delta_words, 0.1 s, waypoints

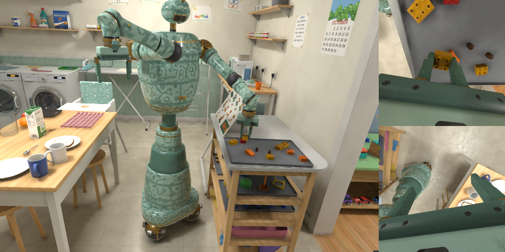R -292 188 947, 0 100 0, -79 0 -61, 110. L 329 516 1169, 0 100 2, 97 0 -24, 30. Base. Camera 610, 2 37 93, 100 -5 0

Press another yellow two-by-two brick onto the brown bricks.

R right 0 tipaway 0 L right 40 up 40 away 10 cw 1 close 30 B500500500
